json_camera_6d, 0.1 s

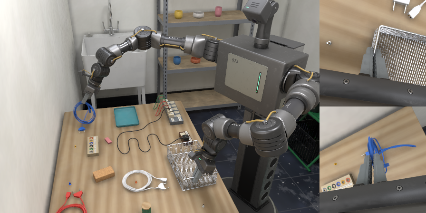R -414 -32 1603, -51 75 41, 2 -47 88, 6. L 150 310 1249, -34 85 40, -27 -49 83, 4. Base. Camera 965, 0 -86 -51
{"right": {"position": [-0.414, -0.032, 1.603], "rotation": [-0.860, -0.460, -0.221, 0.024, -0.468, 0.883], "gripper": 0.006}, "left": {"position": [0.150, 0.310, 1.249], "rotation": [-0.900, -0.176, -0.399, -0.269, -0.495, 0.826], "gripper": 0.004}, "base": [0.000, 0.000, 0.000]}

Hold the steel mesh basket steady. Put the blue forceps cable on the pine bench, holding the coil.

{"right": {"position": [-0.414, 0.009, 1.660], "rotation": [-0.870, -0.440, -0.223, 0.024, -0.490, 0.871], "gripper": 0.006}, "left": {"position": [0.150, 0.310, 1.249], "rotation": [-0.900, -0.176, -0.399, -0.270, -0.495, 0.826], "gripper": 0.000}, "base": [0.000, 0.000, 0.000]}
